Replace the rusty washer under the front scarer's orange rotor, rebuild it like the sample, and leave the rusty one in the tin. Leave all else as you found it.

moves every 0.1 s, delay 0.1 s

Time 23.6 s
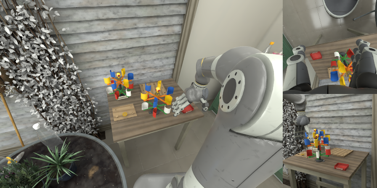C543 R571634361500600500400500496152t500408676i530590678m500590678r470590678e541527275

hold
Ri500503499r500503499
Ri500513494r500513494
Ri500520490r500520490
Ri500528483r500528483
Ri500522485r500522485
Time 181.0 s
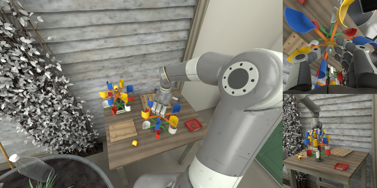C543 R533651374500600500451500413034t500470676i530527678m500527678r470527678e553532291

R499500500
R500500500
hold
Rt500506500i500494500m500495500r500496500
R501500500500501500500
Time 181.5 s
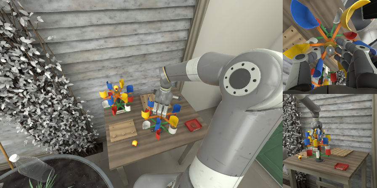C543 R533651374500600500459500409033t500471676i530527678m500527678r470527678e554532291

Rm500495500r500496500
R501500500500501500500t500503499m500498500r500499500
R500500500500502500500t500510496i500496498m500495498r500497499
R500500500t500515494i500494497m500491497r500494498
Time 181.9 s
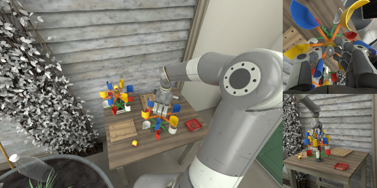C543 R533651375500600500458500409027t500475676i530521678m500525679r470523678e554532291

R500500500500512500500t500513495i500495498m500492497r500495498
R500499499500533500500i500496499m500491497
R500499498500547500500i500498500m500490497r500499500
R500499498500550500500
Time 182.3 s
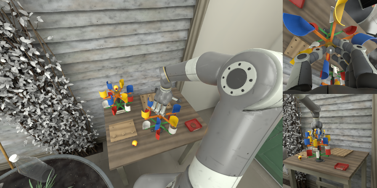C543 R533651375500600500430500429025t500477675i530515676m500525678r470518676e552532291

R499499498500551500500t500510497
R499499499500551499500t500509497i500501500
R499499499500551499500
R499499499500551500500m500491498r500501501
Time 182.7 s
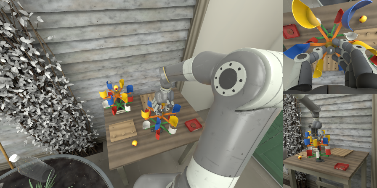C543 R533651374500600500400500498025t500477675i530515676m500525678r470518676e548531291

R499499499500551500500t500508498i500501501
R499499499500550500500
R499499500500548500500t500507498
R499500500500548500500t500506498i500501500m500493498r500501500
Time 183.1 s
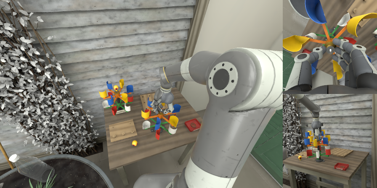C543 R533651374500600500428500569025t500477676i530517677m500525678r470519677e545531290

R499500500500549500500t500505498i500502500m500494498
R499500500500548500500t500504498r500502500
R499500500500548500500
R499500500500548500500t500505498
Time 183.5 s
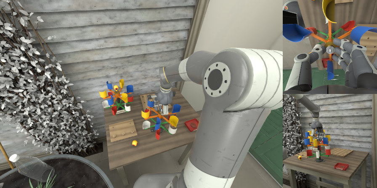C543 R533651374500600500494500600026t500476676i530518677m500525678r470520677e543530290

R499499500500548500500t500508498i500499500m500492498r500499500
R500499501500548500500t500510497i500497500m500491498r500497500
R500500501500548500500t500511496i500497499r500497499e500500501
R500500501500548500500t500510497
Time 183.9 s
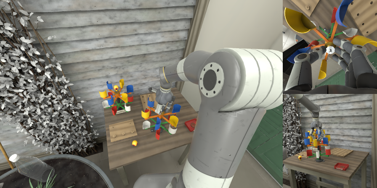C543 R533651374500600500564500577025t500477676i530517677m500525678r470519677e541530290

R501500501500548500500t500508498i500499500m500492498
R501500501500548500500t500507498i500501501r500501501
R501500501500549500500t500506498
R501500501500549500500t500505499i500502501m500493499r500502501
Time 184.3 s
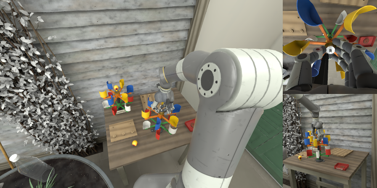C543 R533651374500600500599500514025t500477676i530516677m500525678r470518677e540530290

R501500500500548500500t500504499m500494499
R501500500500548500500t500503499i500502500r500502500
R501500500500548500500t500503499i500502500m500495498
R501500500499548500500t500502499r500502500
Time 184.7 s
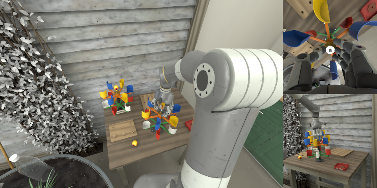C543 R533651374500600500587500450025t500476676i530518677m500524679r470520677e538530290

R500500500499548500500m500497499
R500500500500548500500t500504499m500497499
R500500500500547500500t500506498i500499500m500495499r500499500
R500500500500533500500t500507498i500498500r500498500
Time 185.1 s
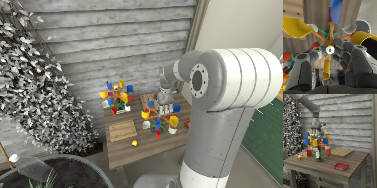C543 R533651374499600500521500402024t500476676i530519677m500524678r470522677e536530290

R501500500500514499500
Rt500505499i500499500
Rt500504499i500501500m500495499
Rt500503499m500496499r500501500
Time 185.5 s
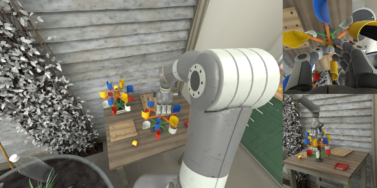C543 R533651375500600500500500400024t500477676i530518677m500524678r470520677e535530290

Rt500502499i500501500m500498499
R500500499500498500500t500500499i500499500m500501500
R500500499500484500500t500498500i500501500m500502500r500502500
R500500499500465501500t500497500i500503500m500503500r500503500
R499500499500455501500t500496500i500505500m500504500r500504500
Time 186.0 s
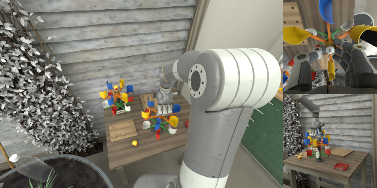C543 R533651374500600500518500402027t500475676i530518677m500525678r470521677e535530290

R499500500500452500500
R500499500500451500500t500498500m500501500
R501499500500452500500i500504500r500502500
R500500500500452500500m500499500e507500499
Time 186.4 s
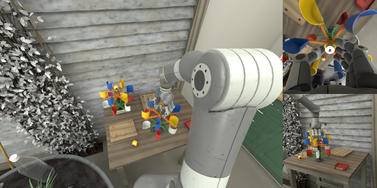C543 R533651374500600500580500440034t500471676i530523677m500528678r470525677e537530290

R499500500500452500500i500503501
R500500500500452500500r500501501
R500500500500452500500
R500500499500452500500i500501500
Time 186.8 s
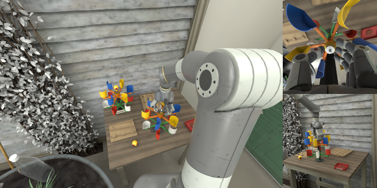C543 R533651374500600500600500510033t500471676i530526678m500527678r470527678e539530290

R500500499500452501500
R500500500500452501500
R501500500500452500500
R501500500500452500500
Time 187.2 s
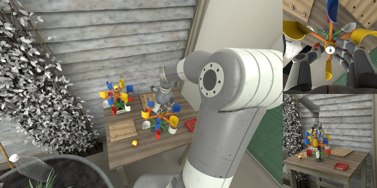C543 R533651374500600500573500568033t500471676i530527678m500527678r470527678e541530290

R500500500500452500500
R500500500500452500500
R500500500500452500500
R500500500500452500500
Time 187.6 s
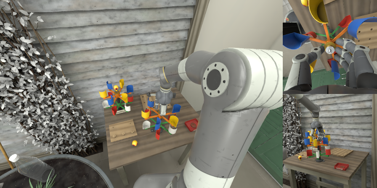C543 R533651374500600500498500600033t500471676i530527678m500527678r470527678e543530290

R501500500500452500500
R500500500500451500500e509501501
R500500500500450500500
R501500500500450500500
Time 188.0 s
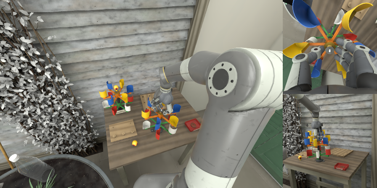C543 R533651374500600500437500577033t500471676i530527678m500527678r470527678e545531290

R500500500500450500500
R500500500500450500500
R500500500500450500500
R500500500500450500500
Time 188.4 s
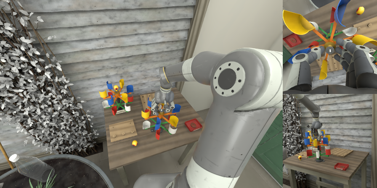C543 R533651374500600500400500501033t500471676i530527678m500527678r470527678e548531291

R500500500500450500500
R500500500500450500500
R500500500500450500500
R500500500500454500500
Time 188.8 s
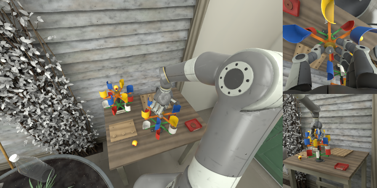C543 R533651374500600500428500430033t500471676i530527678m500527678r470527678e551532291

R500499500500472500500
R500500500500491500500
R500500500
hold
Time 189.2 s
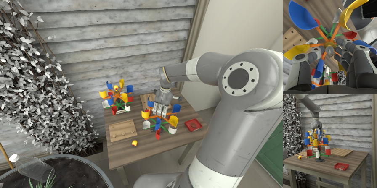C543 R533651374500600500457500410033t500471676i530527678m500527678r470527678e553532291

R500500501t500505500i500495500m500495500r500495500
R501500502t500506500r500494500
R501500503500501500500i500495500m500494500r500494500
R501500502t500501500i500495500m500499500r500494500
R501500501500501500500t500501500i500498500m500497499r500499500
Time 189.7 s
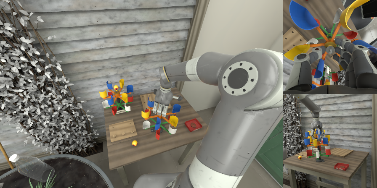C543 R533651375500600500456500410027t500475676i530523678m500526679r470522678e553532292

Rt500512496i500495498m500491497r500495498
R500500501500501500500t500523490i500490496m500485495r500490496
R500500501500502500500t500528487i500487495m500481494r500487495
R500500500500505500500t500524489i500491497r500491496
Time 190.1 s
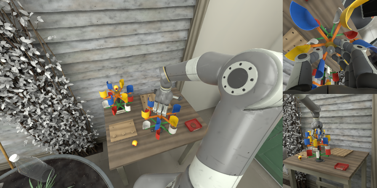C543 R533651375500600500455500411024t500479675i530517676m500527679r470516677e553532292

R500500498500522500500t500521491m500478494
R500499497500541499500t500518492i500500501m500480494r500499500
R499500497501549499500t500515493i500502501r500501501
R499500497501551500500t500514494r500502501
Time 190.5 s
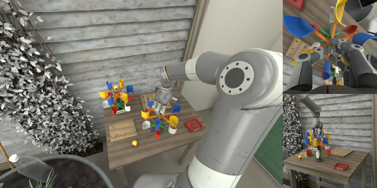C543 R534651375500600499428499431023t500481675i530508674m500528679r470507673e551532292

R499499497500551500500t500513495i500503501m500482495r500503502
R498499498500551500500t500512495
R498500498500551499500m500483495
R497500498500551499500t500512495r500501500
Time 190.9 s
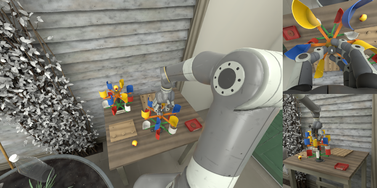C543 R534651374499600500400499502023t500480675i530511675m500527679r470510675e548531291

R497499499500551500500i500501500r500501500
R497499499500550500500m500484496
R497500500500549500500t500513495e498500499
R497500500500549500500t500514495
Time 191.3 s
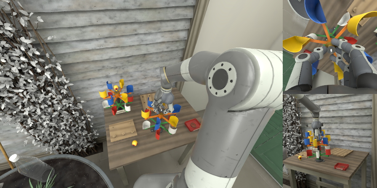C543 R534651374500600500430500571024t500480675i530512675m500527679r470511675e545531290

R498499500500549500500
R497500501500548500500
R497500501500548500500
R498499501500549500500
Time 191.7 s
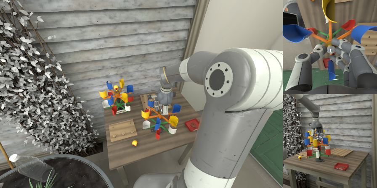C543 R533651374499600500497500600023t500480675i530512675m500526679r470511675e543530290

R497499502500549500500
R497500503500549500500t500512495
R498500503500549500500t500511496
R499500503500550500500
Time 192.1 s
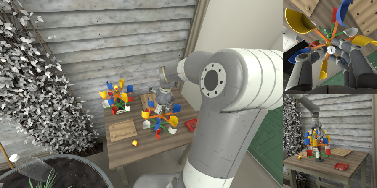C543 R532651374500600500565500576023t500480675i530512675m500527679r470511675e541530290

R499499504500550500500
R499500505500549500500
R500500503500549500500
R501499501500550500500
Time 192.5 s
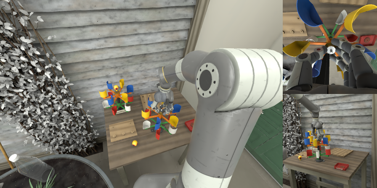C543 R532651374500600500599500511023t500480675i530512675m500526679r470511675e539530290

R501500500500550500500
R500500498500549500500t500510497i500501501r500501501
R501500500500548500500t500509497
R502500501500548500500t500508498i500502501m500487496r500502501
